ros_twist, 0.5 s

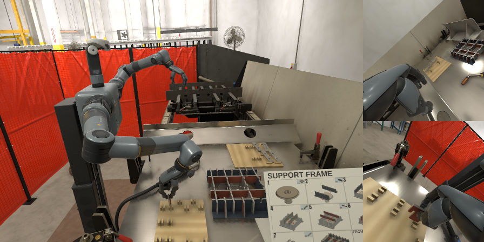R 353 -410 123, 1 0 -100, -98 21 -1, 0, tips 22 41 122, 25 59 123, 6 44 74, -13 40 66. L 515 240 485, 0 -1 -100, -92 39 0, 45, tips 17 -16 123, 26 -78 125, 6 -77 125, -15 -78 121. Base. Camera 315 -1128 714, 14 93 -34, 98 -17 -5

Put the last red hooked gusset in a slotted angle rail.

right_twist: {linear: {x: 0.040, y: -0.011, z: 0.097}, angular: {x: 0.02, y: 0.01, z: -0.31}}
right_gripper: {position: 0.000}
right_thumb: {thumb_x: 0.000, thumb_y: 0.000, thumb_z: 0.000}
right_index: {index_x: 0.000, index_y: 0.000, index_z: 0.000}
right_middle: {middle_x: 0.000, middle_y: 0.000, middle_z: 0.000}
right_ring: {ring_x: 0.000, ring_y: 0.000, ring_z: 0.000}
left_twist: {linear: {x: 0.000, y: 0.000, z: 0.000}, angular: {x: 0.00, y: 0.00, z: 0.00}}
left_gripper: {position: 0.045}
left_thumb: {thumb_x: 0.000, thumb_y: 0.000, thumb_z: 0.000}
left_index: {index_x: 0.000, index_y: 0.000, index_z: 0.000}
left_middle: {middle_x: 0.000, middle_y: 0.000, middle_z: 0.000}
left_ring: {ring_x: 0.000, ring_y: 0.000, ring_z: 0.000}
cmd_vel: {linear: {x: 0.000, y: 0.000}, angular: {z: 0.000}}
